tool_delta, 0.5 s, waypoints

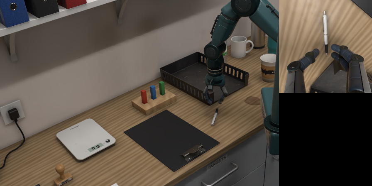R 215 828 1263, 0 100 0, -94 0 35, 22, tips 0 -19 123, 10 17 123, -10 18 123. Camera 1769, -6 51 86, 99 11 0

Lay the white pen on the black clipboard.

R501501570500500500499t500500499i500499500m500500500
